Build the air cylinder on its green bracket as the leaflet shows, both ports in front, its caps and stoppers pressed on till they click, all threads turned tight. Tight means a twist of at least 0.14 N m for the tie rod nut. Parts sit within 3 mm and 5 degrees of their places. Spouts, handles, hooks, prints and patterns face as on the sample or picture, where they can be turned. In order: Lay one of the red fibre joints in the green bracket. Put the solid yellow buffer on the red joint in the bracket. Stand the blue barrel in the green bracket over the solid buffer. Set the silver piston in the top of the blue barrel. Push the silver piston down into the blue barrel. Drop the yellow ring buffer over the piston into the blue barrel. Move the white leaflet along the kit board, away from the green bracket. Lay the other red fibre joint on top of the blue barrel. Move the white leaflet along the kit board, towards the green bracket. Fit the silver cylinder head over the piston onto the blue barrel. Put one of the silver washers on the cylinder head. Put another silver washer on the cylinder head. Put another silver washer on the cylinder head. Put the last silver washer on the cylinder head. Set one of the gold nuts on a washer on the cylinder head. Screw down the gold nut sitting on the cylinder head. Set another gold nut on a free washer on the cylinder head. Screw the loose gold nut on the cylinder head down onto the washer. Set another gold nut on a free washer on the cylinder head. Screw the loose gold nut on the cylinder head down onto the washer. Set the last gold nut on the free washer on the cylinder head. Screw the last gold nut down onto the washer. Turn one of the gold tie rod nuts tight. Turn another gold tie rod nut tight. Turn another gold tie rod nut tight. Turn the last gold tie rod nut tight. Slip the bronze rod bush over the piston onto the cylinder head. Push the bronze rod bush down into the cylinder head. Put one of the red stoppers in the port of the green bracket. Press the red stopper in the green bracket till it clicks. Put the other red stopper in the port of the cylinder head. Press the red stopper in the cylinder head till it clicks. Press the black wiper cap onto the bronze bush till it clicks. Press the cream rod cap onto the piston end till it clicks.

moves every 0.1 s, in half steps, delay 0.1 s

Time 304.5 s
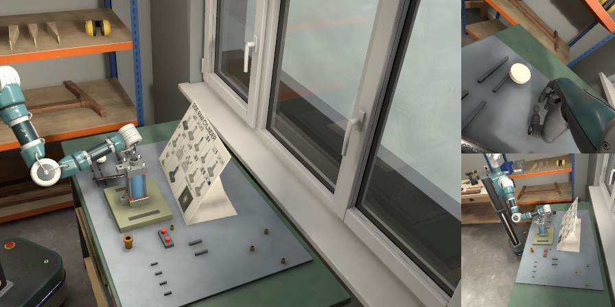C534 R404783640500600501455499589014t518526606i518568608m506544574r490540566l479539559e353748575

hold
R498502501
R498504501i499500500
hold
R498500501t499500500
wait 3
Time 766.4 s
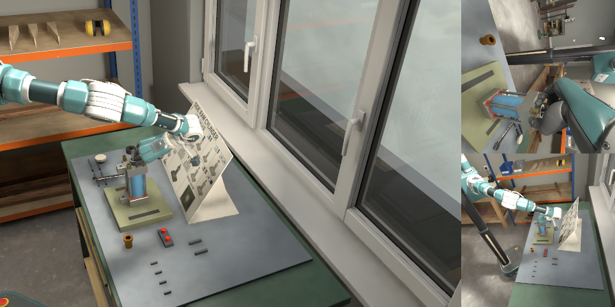C534 R441730570457575551423499436011t515528624i515565625m506543570r490541563l478540556e424649524

Rm500500502
Rm500500502r500500502l500500502
Rm500500502
Rm500500502r500500501
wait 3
R496496499502500499500
hold
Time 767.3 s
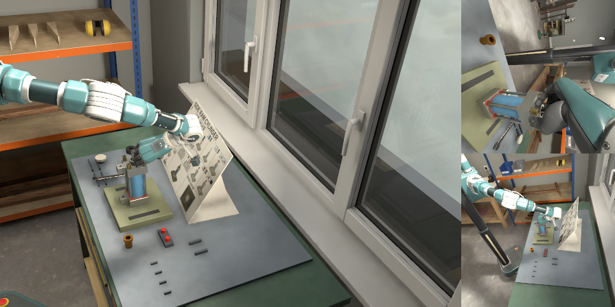C534 R441730570457575551423499436011t515528624i515565626m506543574r490540566l478539559e424649523

R495498498
hold
hold
R496498499500492500500
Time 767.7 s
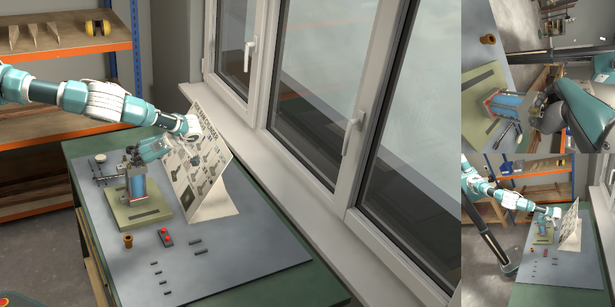C534 R441730570458575551423500436011t515528624i515565626m506543574r490540566l478539559e424649523

R496496501500484500500
R497496503500478500500t500501500
R499498503500472500500
R501498502500466500500
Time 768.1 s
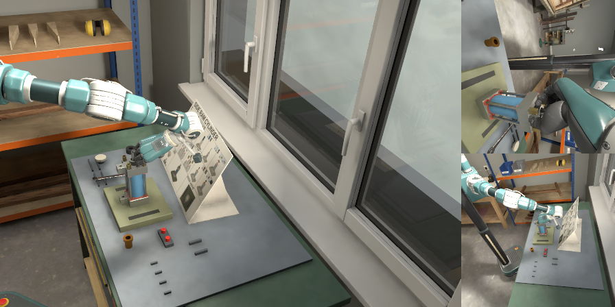C534 R441729570450574544433500425011t515529624i515565626m506543574r490540566l478539559e423650529

R501498502500464500500
R499498504500462500500
R499498503499462498500
R499498503499462498500
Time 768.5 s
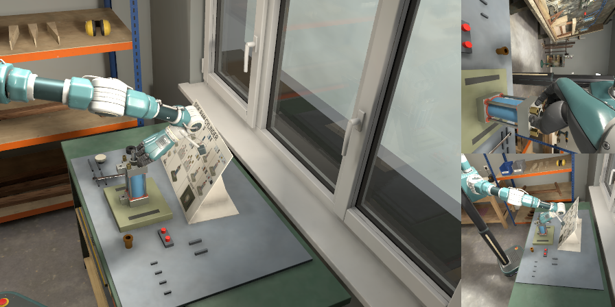C534 R441730571440574529456500410010t515529624i515565626m506543574r490540566l478539559e422652538

R499498503500462500500
R499498503500462500500
R499498503500462500500
R497498503500462500500e491496535
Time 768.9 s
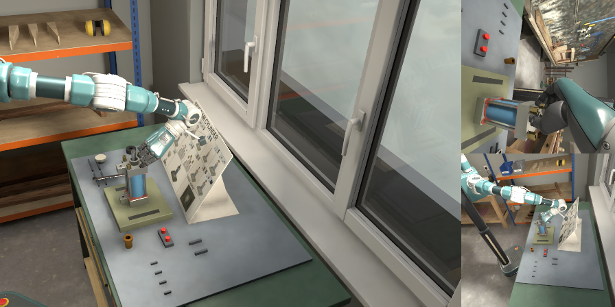C534 R441730571434574512482500402010t515529624i515565626m506543574r490540566l478539559e421652544

R497498503500462500500
R497496503499464498500
R497498503499464498500
R497498503500462500500
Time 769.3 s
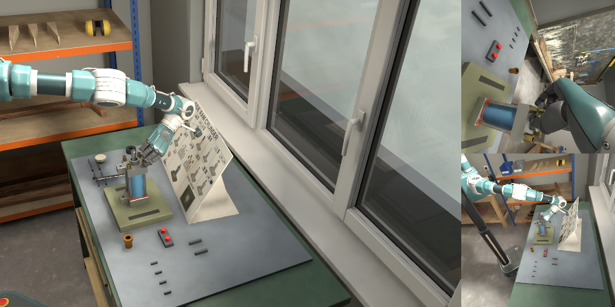C534 R441730571434575494509500400010t515529624i515565626m506543574r490540566l478539559e420650549

R497498503500462500500
R497498503500462500500
R497498503500464500500
R495498504502466499500
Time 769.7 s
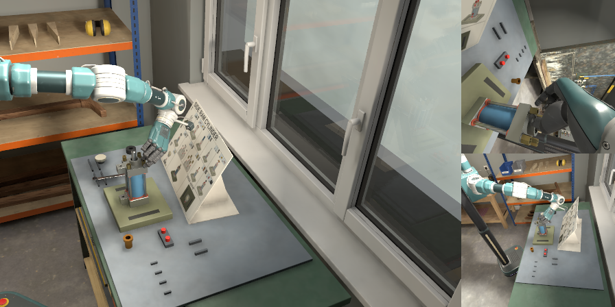C534 R442730572437574476536500407010t515529624i515565626m506543574r490540566l478539559e420648551

R494498502502470499500
R496498499500476500500e498488511
R498498501500484500500
hold
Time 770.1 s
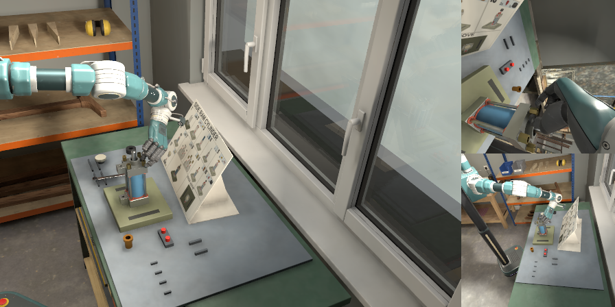C534 R442730572443574466552500414010t515529624i515565626m506543574r490540566l478539559e420645552

hold
hold
hold
R492498496
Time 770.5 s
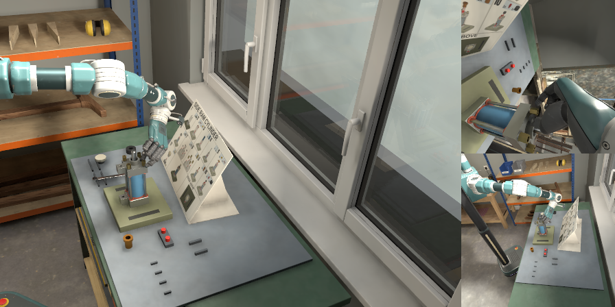C534 R442730572443574465552500415010t515529624i515565626m506543574r490540566l478539559e420645552

R490500495
hold
hold
hold
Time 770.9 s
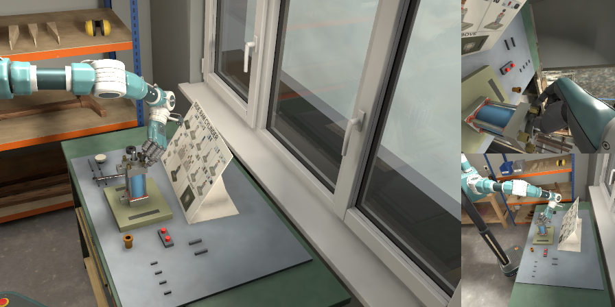C534 R441730571443574466552500415009t516530624i515565626m506543574r490540566l478539559e420645551

Rt499503501i500494500
hold
Rt499504500i501493499
R495498498t499500500i501493500
hold
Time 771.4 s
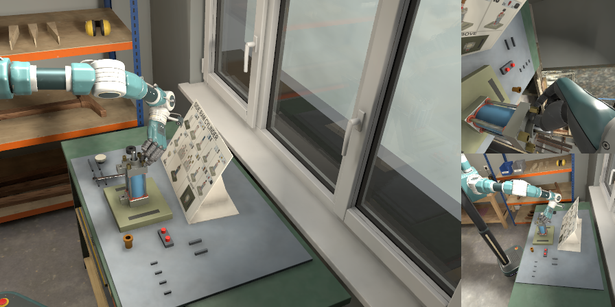C534 R441730572443574466552500415003t516533625i516558626m506544574r490540566l478539559e420645551

Rt500509497i501492497
Rt502527489i504477488m500500497r500500497l501501498
Rt505540479i508465477
Rt504534484i506470483m500500497r500500497l501500497
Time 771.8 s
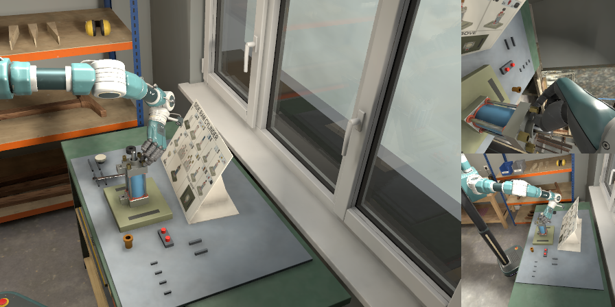C534 R441730571443574466552500415000t516535624i517556625m506544572r490540564l479540558e420645551

Rt502526489i503476488m500500497r500500497l501500498
Rt502520493i503483492m500500497l500500498
Rm500500497r500500497l500500498
R497498499m500500497l500500498
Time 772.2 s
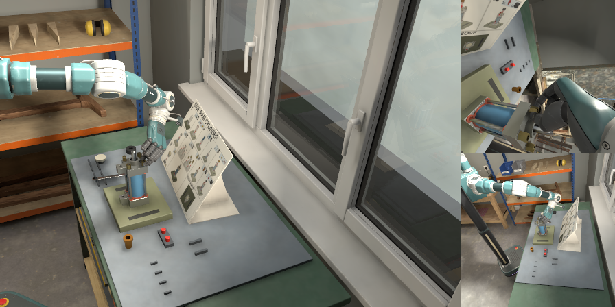C534 R441730571443574466552500415001t516535624i517557625m506544568r490540561l479540555e420645551

R499498498499506498500m500500497r500501497l500501498
R499498496499516498500
R499498496500524500500t502522492i503479491m500500497r500501498l500501498
R500498494500528500500t503520492i503480491r500501498l500501498
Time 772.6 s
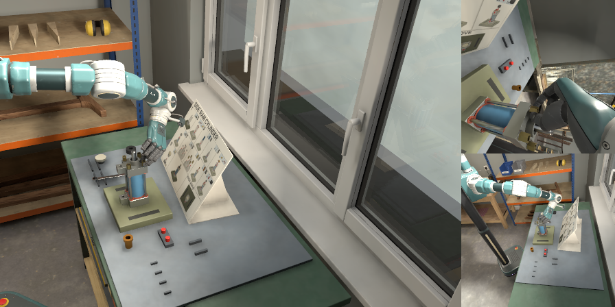C534 R441730571440575471543500410001t515535624i516557625m506544565r490541558l478541553e420646551

R498496494500530500500i503482492m500501498
R496496495500530500500r499501499l500501499
R496496495500522500500i503483493m500501499r499501499
R497496497500512500500t506526490i504479491
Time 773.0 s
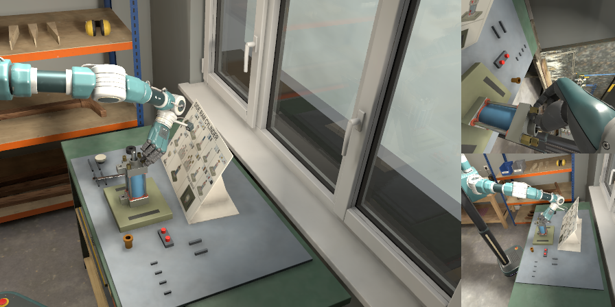C534 R441730571435574483525500403002t514533624i516556624m507545563r490542556l478542551e420649550

Rt507530487i505476488
Rt508534484i506472485r500501500
Rt508538481i507469482
Rt510545473i509463475
Rt510546472i509462474
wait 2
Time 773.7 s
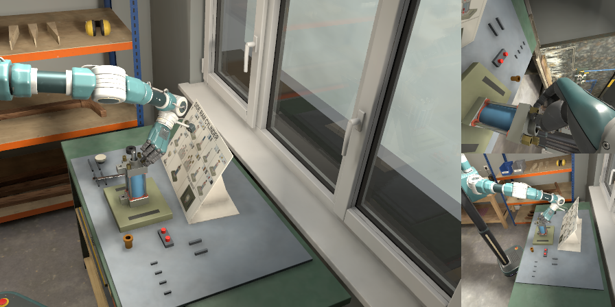C534 R441730571435574484524499403001t513534624i517555624m507545563r490543556l478542551e420649550

Rt511542475i508464477
Rt510536481i506470483m500500499r500501499l500500499
R497494499t509529487i504477489m500501498r500501498
Rt508530487m500500499
Rt509534483i505472485r500499500
Rt509538480i506468481
Rt510542476i507465477m500500501r500500501
R497496497502502499500t511545472i509462474l501500501
R497494497502512499500
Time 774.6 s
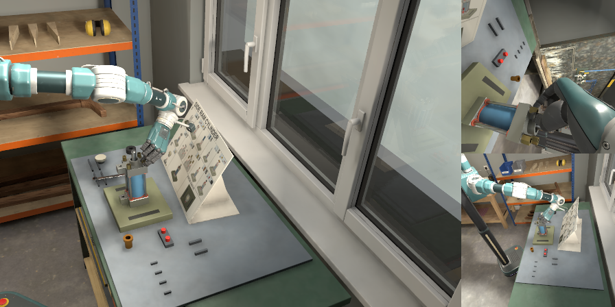C534 R441730571435574484524500403001t514534624i517555624m507545562r490543555l478542550e420649549

R496494495500522500500
R496494495500518500500i509462475
hold
hold
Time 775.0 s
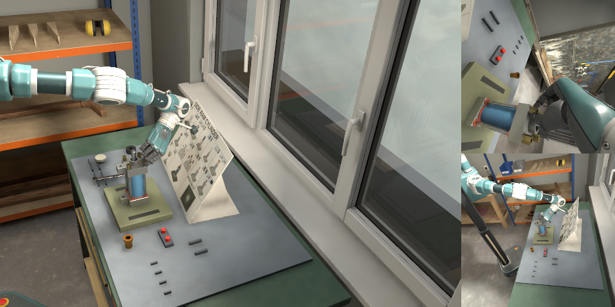C534 R441730571434575491514500401001t514534624i516555624m507545562r490543556l478542551e421649548

R496494495500514500500
R495494493500522500500
R496494495500518500500
hold
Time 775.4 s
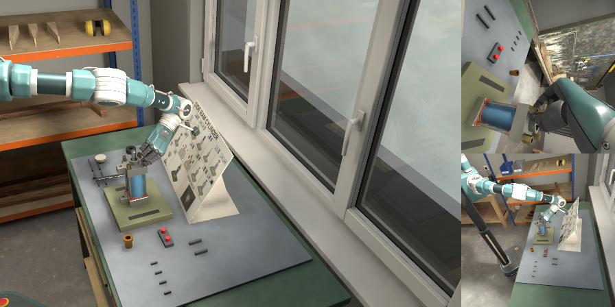C534 R440730571433574497505500400000t516535624i516555624m507545562r490543556l478542551e421650547

R508496493t505540475i509462473
Rt502537477i509462473
R501500497500500500500 B500500500
hold
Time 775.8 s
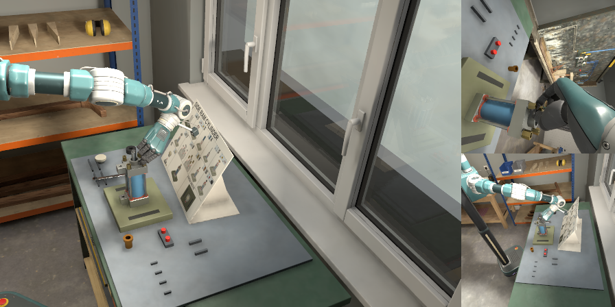C534 R439729572433574498503500400000t519540622i516555624m507545562r490543556l478542551e421650547

hold
hold
R496498499500500500500
hold
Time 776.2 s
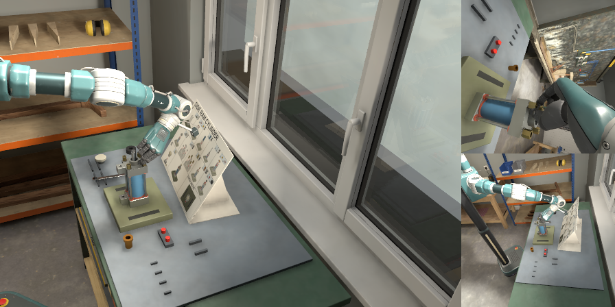C534 R438729572432574498503501400000t519542622i516555624m507545562r490543556l478542551e421650547

hold
Rt500533480
R496498499500500500500
hold
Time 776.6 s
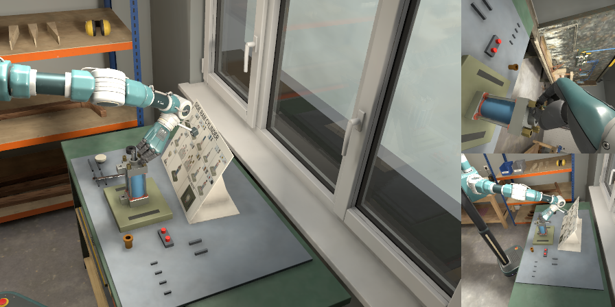C534 R438729573432573499502501400000t521544621i516555624m507545562r490543556l478542551e421650547

R497498497
Rt500532479
hold
R504500492t499519490i505477488
R514500485499498496500t500501499i500498499
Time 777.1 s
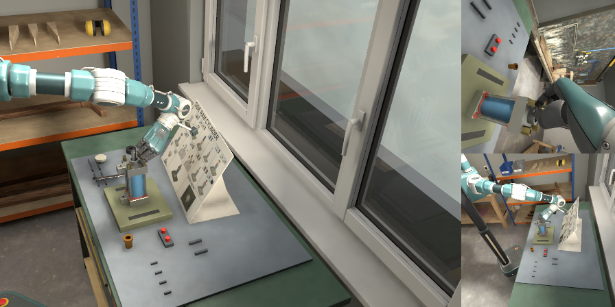C534 R438729573432573499502501400000t523545621i517554624m507545562r490543556l478542551e421650547

R521498482t500499500i500502501
R520498485499500496500t500499499i500502500
Rt502503498i500501500
Rt503505497i500501499
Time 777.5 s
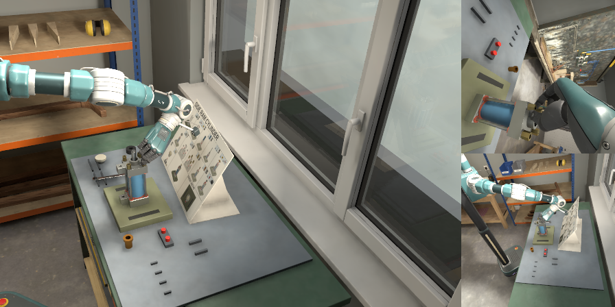C534 R440729571433574499503501400002t519535623i516558625m507545562r490543556l478542551e421650547

R500498494t501500499i499505500m500500502r500499502l500499501
Rt498498500i499507500m500498506r500498506l501498505
Rt495497501m500497506r500499504l500499503
Rt495497501i500502501m500500505r500498506l501498505
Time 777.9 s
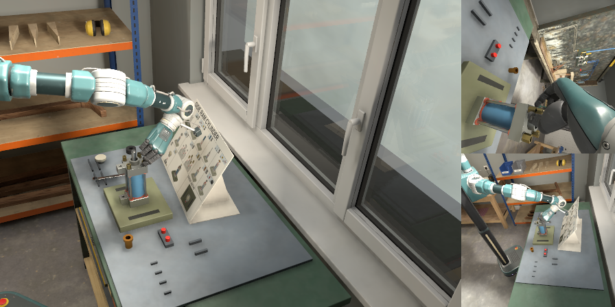C534 R441729571433574499502500400009t519531623i515564625m507544566r490542560l478540554e421650546

Rt495498501m500501504l500499504
R495496498t496499500m500501504
R496492499t499500500m500500502r500500502l500500502
R497488499t501501500m499500502r500500502
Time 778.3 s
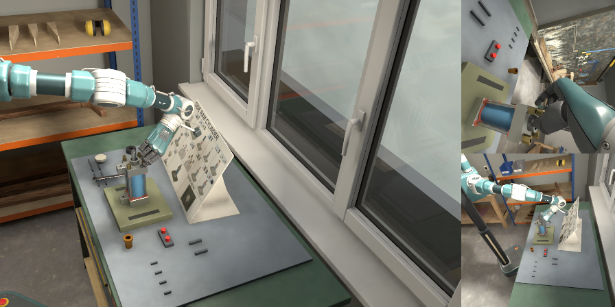C534 R441729570433575498503500400012t513528624i515565626m507544572r490540564l478539558e421650546

R497484499
R495482498m500500502
R495480498
R496478499
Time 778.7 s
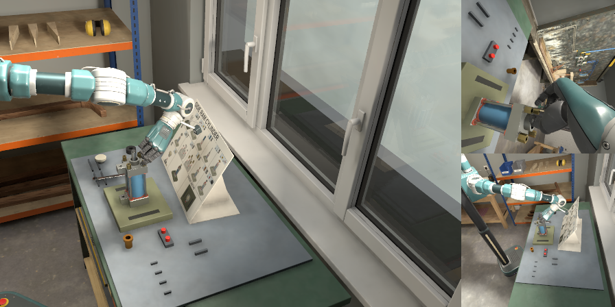C534 R441726571433575498503500400011t515529624i515565626m506544574r490540566l478539559e422648545

R496482499
R496490499
hold
hold
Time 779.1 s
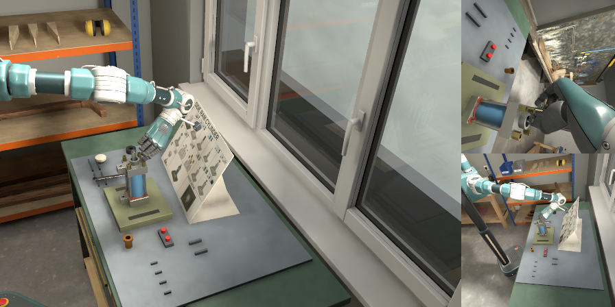C534 R441723571433575498503500400011t515529624i515565626m507544574r490540566l478539559e422647544

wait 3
R497500497
hold
hold
R495498498
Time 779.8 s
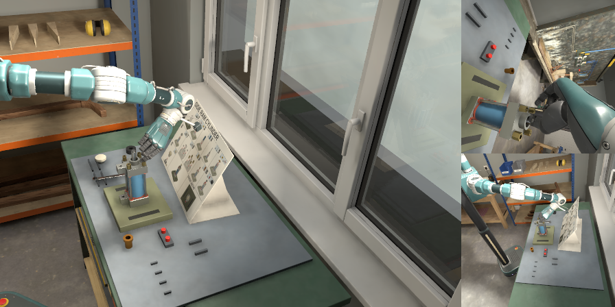C534 R441723571433574498503500400011t515529624i515565626m507544574r490540566l478539559e422647544

hold
hold
R497498499500494500500
R498500501500486500500
R497502503500476500500
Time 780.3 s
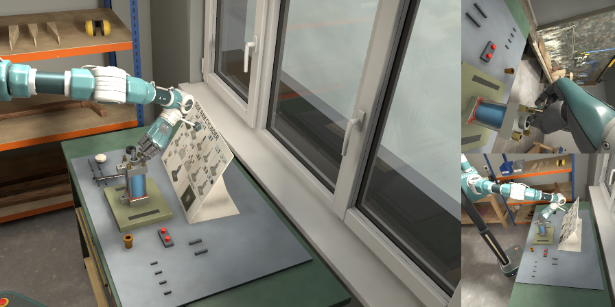C534 R441723570433574496506500400011t515529624i515565626m507544574r490540566l478539559e422647545

R496504506500470500500
R496506506500466500500
R498508505500466500500
R497510503499470498500
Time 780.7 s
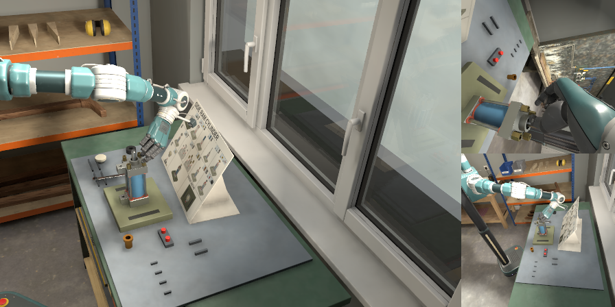C534 R441725571435574482527500404011t515529624i515565626m507544574r490540566l478539559e421646548

R497512503499476498500e493498517
R496518501502486499500
R496522501
R497516497500498500500
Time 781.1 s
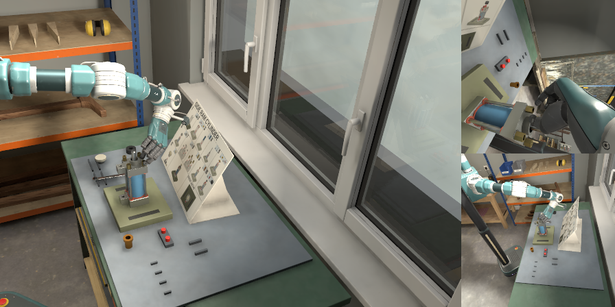C534 R441728572439575473541500409011t515529624i515565626m507544574r490540566l478539559e420647550

hold
hold
hold
Rt500502500i500497500
R497500499t500505500i500494500
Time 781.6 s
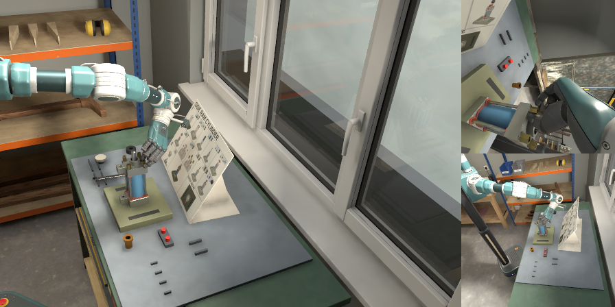C534 R441730572439575473541500409011t515529624i515565626m507544574r490540566l478539559e420648550

Ri500494500
Rt500504500i500494500
Rt500499500i501494500
Rt500499500
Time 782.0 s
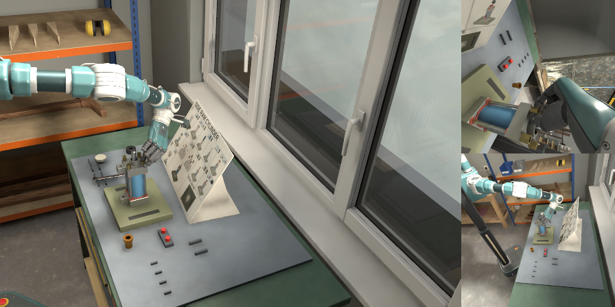C534 R441730572439575473541500409004t515533625i516559626m507544574r490540566l478539559e420648551

Rt502515495i503483493m500500499r500500499
Rt504532486i506469483m500500497r500500497l501500498
Rt506544475i509459471
Rt506543476i509460473m500500497r500500497l501501497
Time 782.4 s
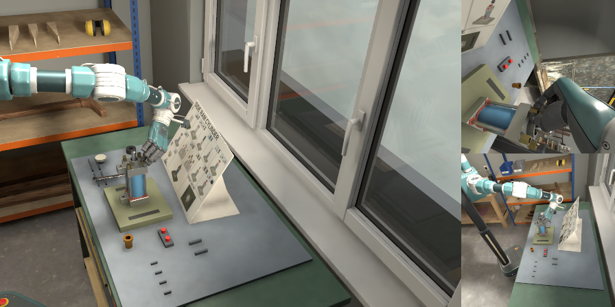C534 R441730571439574473541500409001t515534624i516555625m507544572r490540564l479539558e420648550

Rm500500497r500500497
Ri509459472m500500497r500500497l500500498
Rt506541477m500500497r500500497l500500498
hold
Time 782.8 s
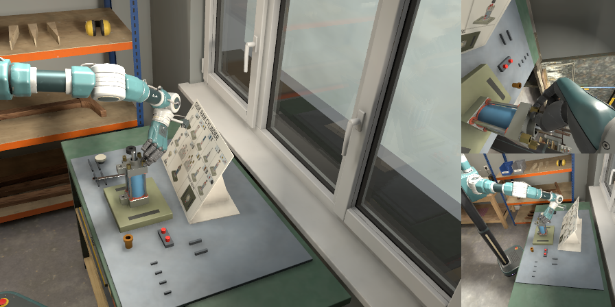C534 R441730572439574472541500409000t515535624i516556626m507544568r490540560l479540555e420648551

Rm500500497r500501497l500501498
R497496499
R498496501m500500497r500501498l500501498
hold
Rm500501498r500501499l500501498
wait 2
R499496498500512500500m500500499r499501499
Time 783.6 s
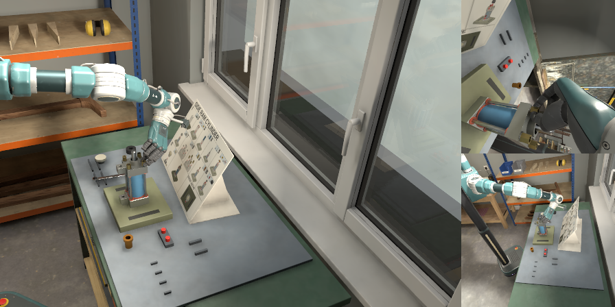C534 R441730572439574472541500409000t515535624i516556626m507545563r490542557l478542551e420648551

R499496496500522500500
R499496496502526499500
R498494494502526499500
R498494494500526500500
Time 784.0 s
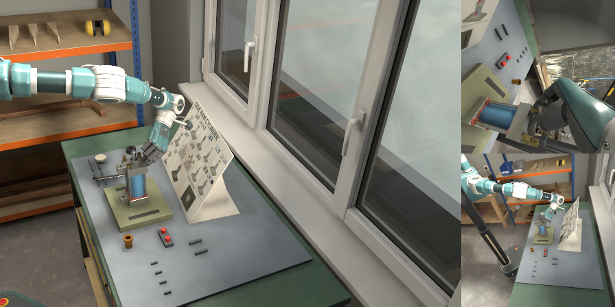C534 R441730571436575481528500404000t514535624i516556626m507545563r490543556l478542551e420650550

R498494494500526500500
R496494495500526500500
R496494495502524499500
R497494497502516499500t509542475i508460473
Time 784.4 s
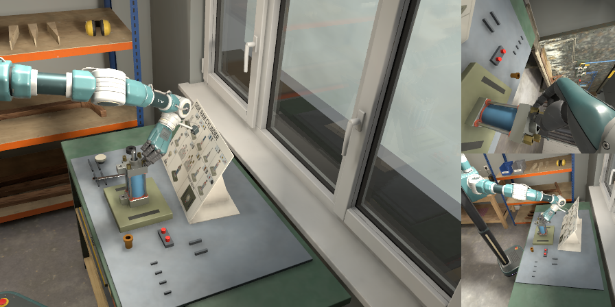C534 R442730571434575493510499401001t512534624i517555625m507545563r490543556l478542551e420651548

hold
hold
R495494498501508502500
R497494497501516502500t511543475i508461474
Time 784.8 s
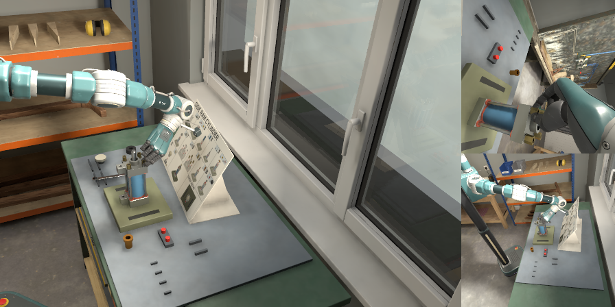C534 R442730571434575496506500400001t512534624i517555625m507545563r490543556l478542551e420652548

R497494497
R495494498502506499500
hold
hold
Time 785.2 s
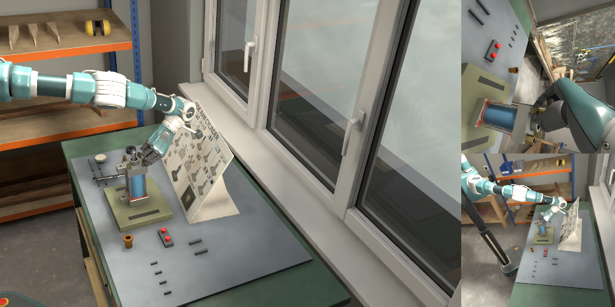C534 R442730571434575500499499400001t512534624i517555625m507545562r490543556l478542551e421652547

R497494497502508499500
R496494495502514499500t512543474
R496494495501512502500
R497494497
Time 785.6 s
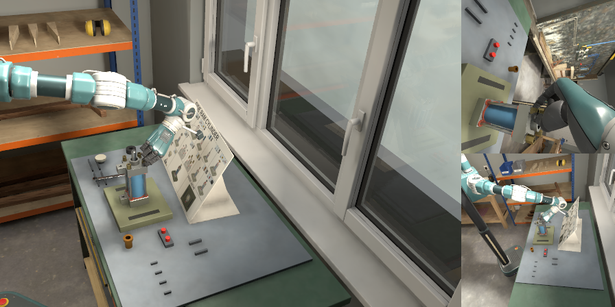C534 R442730571434575504493500400001t512534624i517555625m507545562r490543556l478542551e421652546

Rt513544474i508462475
R497494497502502499500
hold
hold
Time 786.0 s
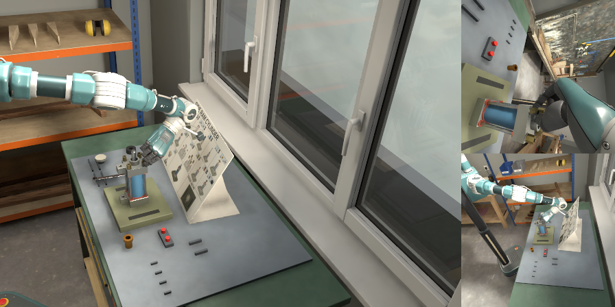C534 R442730571433574505492499400001t512534624i517555625m507545562r490543556l478542551e421652546

R497494497502510499500
R496494495502516499500
R496494495500514500500
R497494497500506500500t514545473i508463476
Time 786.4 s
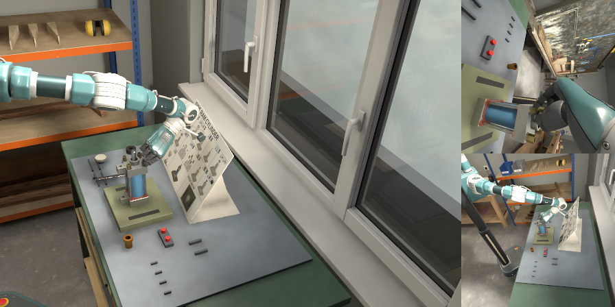C534 R442730571434575509486500401001t512533624i517554625m507545562r490543556l478542551e421653545

hold
hold
Rt505532483i506472484
Rt492498502i501496498m500500502r500499502l500499501
